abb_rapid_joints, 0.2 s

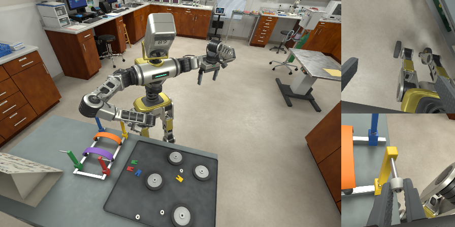R joints 101 45 -129 125 -61 95 13, 182 -250 159, -72 -34 -61, -65 63 42, 17. L joints 117 65 -74 128 -53 113 -108, 268 241 388, 0 0 -100, 0 -100 0, 110. Torso joints 478. Base. Camera 888 -403 883, -62 40 -67, 50 87 5
T_ROB_R: MoveAbsJ [101.4,44.6,-129.1,124.7,-60.8,95.1,13.2], vmax, fine, tool0;
T_ROB_R: g_MoveTo 16.7;
T_ROB_L: MoveAbsJ [117.4,65.2,-73.7,128.0,-53.0,113.1,-107.5], vmax, fine, tool0;
T_ROB_L: g_MoveTo 110.0;
Set_torso [477.7];
Set_base [0.0,0.0,0.0];

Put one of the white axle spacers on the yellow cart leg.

T_ROB_R: MoveAbsJ [101.0,43.0,-128.9,125.4,-61.7,95.4,12.8], vmax, fine, tool0;
T_ROB_R: g_MoveTo 0.0;
T_ROB_L: MoveAbsJ [117.5,65.1,-73.7,127.9,-53.0,113.1,-107.5], vmax, fine, tool0;
